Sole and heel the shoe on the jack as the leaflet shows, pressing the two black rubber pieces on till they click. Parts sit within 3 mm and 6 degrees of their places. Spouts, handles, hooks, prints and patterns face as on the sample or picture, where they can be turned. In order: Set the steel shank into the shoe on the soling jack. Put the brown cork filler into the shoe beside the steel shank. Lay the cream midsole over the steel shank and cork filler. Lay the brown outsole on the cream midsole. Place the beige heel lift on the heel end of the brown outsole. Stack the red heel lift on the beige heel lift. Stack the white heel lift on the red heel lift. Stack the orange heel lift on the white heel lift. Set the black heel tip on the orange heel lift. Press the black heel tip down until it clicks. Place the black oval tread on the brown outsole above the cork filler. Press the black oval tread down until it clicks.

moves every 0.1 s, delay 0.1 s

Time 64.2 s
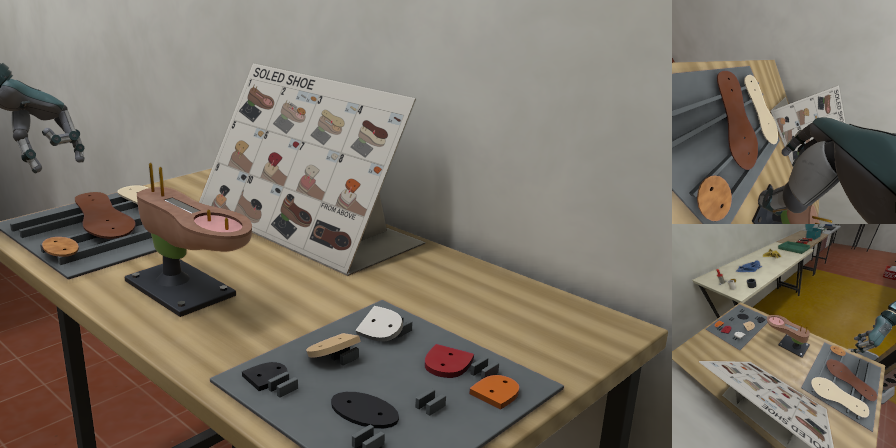C522 R387597550536586464571500570038t516511624i515583625m507544574e313473539

R500548474495500495500
R499537482496500497500
R500524490498500498500
R500512496
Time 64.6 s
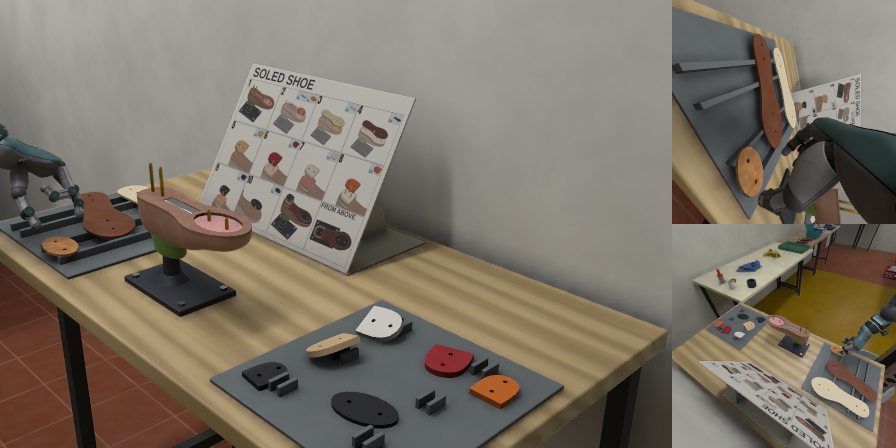C522 R387615541540582459572500570038t516511624i515583625m507544574e327484538

hold
hold
hold
hold
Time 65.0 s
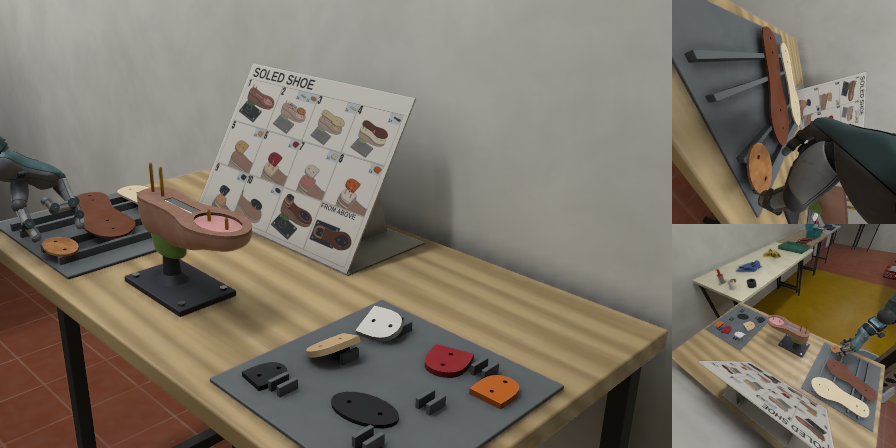C522 R387617540541581458572500570038t516511624i515583625m507544574e329486538

R500504500
R499508500
R499513500
R500514500
R500512500
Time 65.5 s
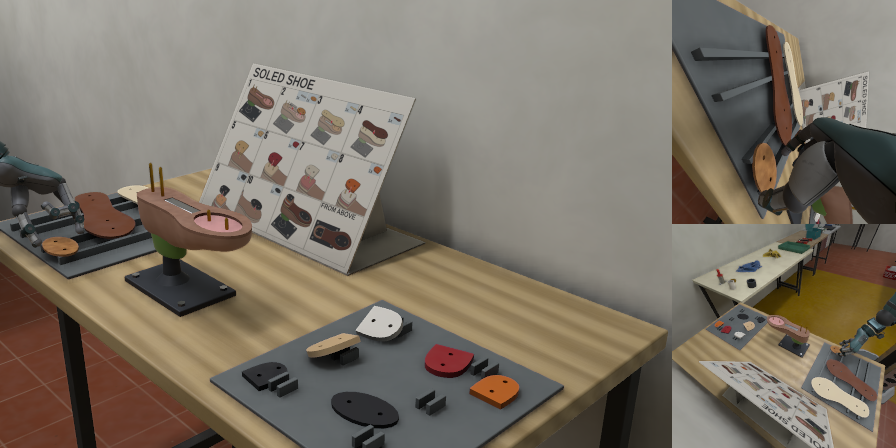C522 R387620540540581458572500570038t516511624i515583625m507544574e332489538

R500508500
R499505500
hold
R500500500
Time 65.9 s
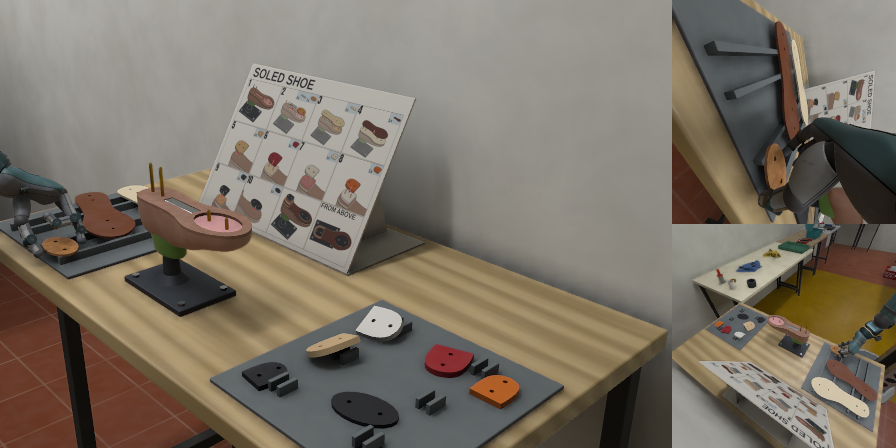C522 R387624540540581458572500570038t516511624i515583625m507544574e334491538

Rt500507500i500495500
hold
Ri500495500
Rt500504500i500495500
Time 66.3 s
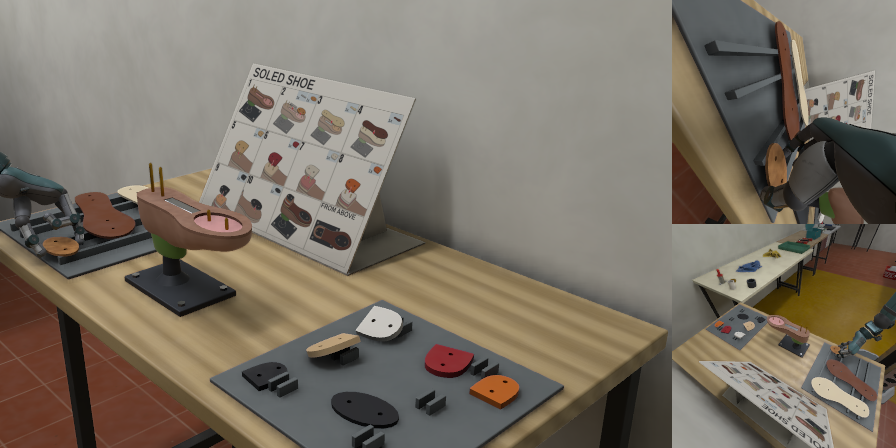C522 R387623540541581458572500570030t516516625i515579625m507544574e334491538

Rt500501500i500497500
Rt500506499i500494499m500500497
Rt500507499i500493499
Rt500509499i501492499m500500497
Rm500500497
Rm500500497
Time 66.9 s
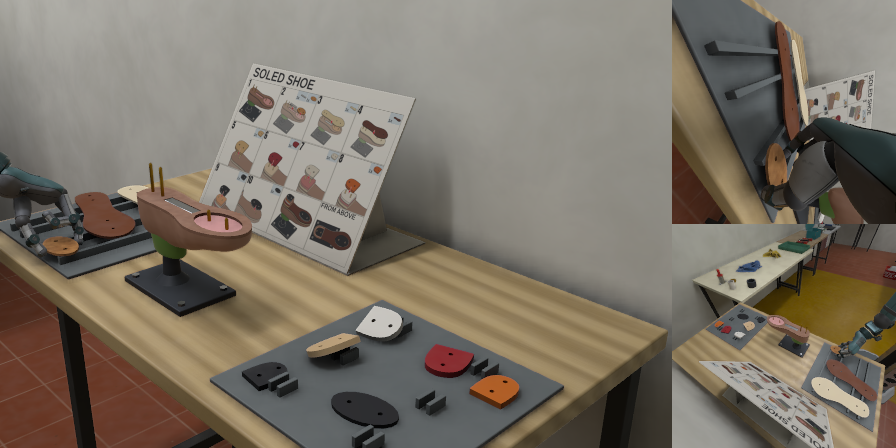C522 R387623540541581458572500570029t515517624i515578625m507544570e334491538

Rm500500497
R500499500
R500497500m500500497
R500494500
R500491500
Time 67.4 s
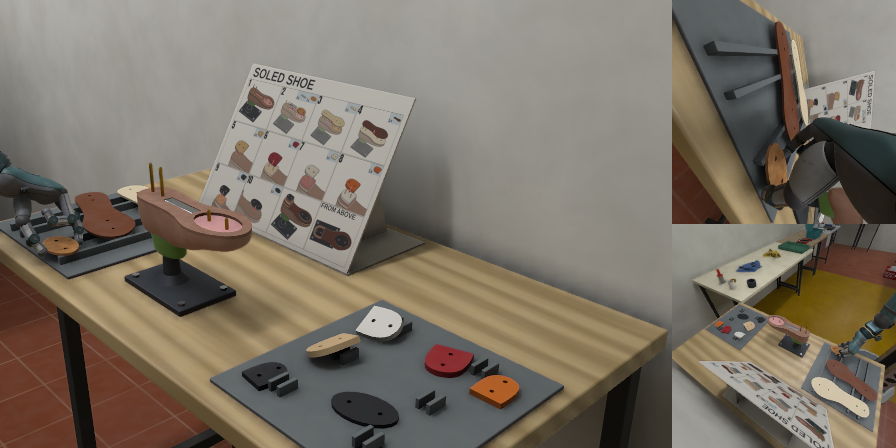C522 R387623541541581458572500570029t515517624i516578625m507544566e333490538

R500488500m500500497
R499489500
R500490500
R504486502
